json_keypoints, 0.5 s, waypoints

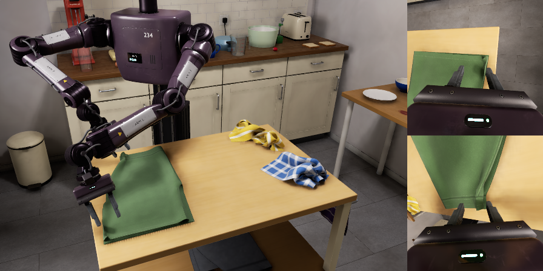R 309 -44 874, -28 39 -88, 43 -76 -48, 52. L 682 125 877, 17 44 -88, 62 -75 -25, 52. Base. Camera 1381 656 1597, -84 -27 -47, -31 95 0
{"right": {"points": [343.0, -90.7, 979.3, 293.5, -16.3, 891.6, 324.5, -71.1, 856.9]}, "left": {"points": [661.8, 71.7, 983.2, 704.5, 97.7, 868.3, 660.1, 151.5, 886.6]}, "base": [0.0, 0.0, 0.000]}

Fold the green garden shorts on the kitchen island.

{"right": {"points": [320.6, -81.0, 1053.6, 283.8, -22.7, 948.1, 321.0, -86.9, 927.7]}, "left": {"points": [610.3, 85.5, 1060.9, 654.0, 85.3, 942.3, 610.8, 150.7, 952.6]}, "base": [0.0, -0.1, 0.000]}
